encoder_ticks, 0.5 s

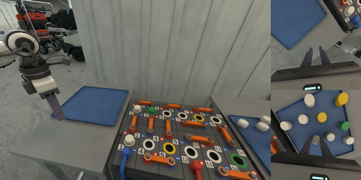R joints 75 97 -76 82 92 -89 34, 321 -646 46, 0 0 -100, -75 -67 0, 37. L joints 98 43 -81 89 -84 104 -4, 500 241 150, 0 0 -100, -77 -64 0, 30. Torso joints 312. Base. Camera 158 -12 462, 83 -11 -54, -13 -99 0
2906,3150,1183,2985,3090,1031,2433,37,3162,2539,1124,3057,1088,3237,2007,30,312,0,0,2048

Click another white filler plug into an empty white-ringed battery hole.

2952,3144,1247,3141,3094,924,2597,27,3162,2539,1124,3058,1088,3236,2007,30,313,0,0,2048
